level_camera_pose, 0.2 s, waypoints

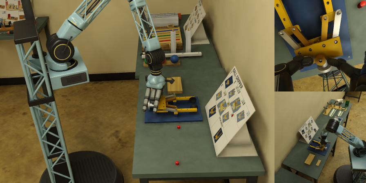R 40 1040 1600, 0 100 0, -39 0 -92, 36, tips 0 -30 157, 30 124 157, 0 29 160, -30 125 157. Camera 1113, -4 52 85, 100 7 0
R510760650500600500461500408036t500500500i500500500m500500500r500500500

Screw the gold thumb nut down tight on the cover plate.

R510760650501600500498500400036m500501500r500499500
